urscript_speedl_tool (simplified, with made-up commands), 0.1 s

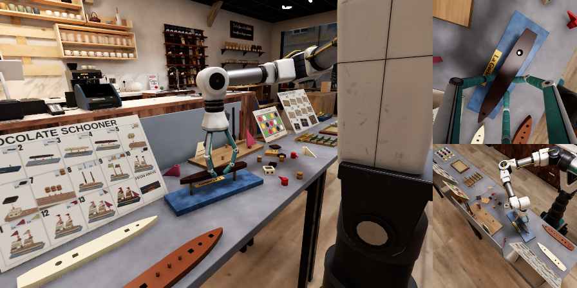R -6 304 665, 1 100 1, 53 0 -85, 40, tips 0 -31 199, 19 15 198, -19 16 198. Base. Camera 386, -1 30 95, 100 3 0

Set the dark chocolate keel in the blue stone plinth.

speedl(in_tool([0.000, 0.000, 0.071, 0.00, 0.00, 0.00]), a=5)
rq_move(218)
set_thumb([0.000, 0.000, 0.000])
set_index([0.000, 0.000, 0.000])
set_middle([0.000, 0.000, 0.000])
set_base([0.000, 0.000, 0.00])
